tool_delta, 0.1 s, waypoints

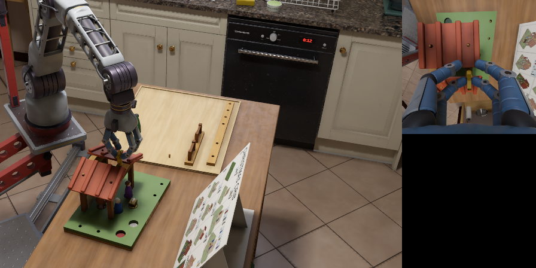R -179 1039 1350, 0 100 0, 95 0 -32, 23, tips 18 -20 147, 18 19 146, -18 11 144, -18 -11 144. Base. Camera 1253, 3 58 81, 100 -5 0

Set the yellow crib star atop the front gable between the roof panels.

R500500499500500500514t500491500i500509500m500513501r500487501 B500500500
